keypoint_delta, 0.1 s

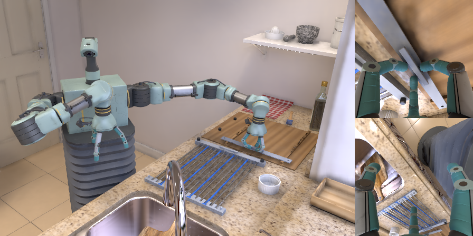R -269 686 1185, 0 100 0, 24 0 97, 142, tips 0 -82 147, 71 41 147, -71 41 147. L 408 854 1494, -2 100 -1, 61 2 79, 28, tips 0 22 133, 19 -11 132, -19 -11 132. Base. Camera 1128, 1 42 91, 100 -2 0

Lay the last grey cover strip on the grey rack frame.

R500500500i500500500m500500500 L500500500495500493505500507t500495500i496502500m504503500 B500500500
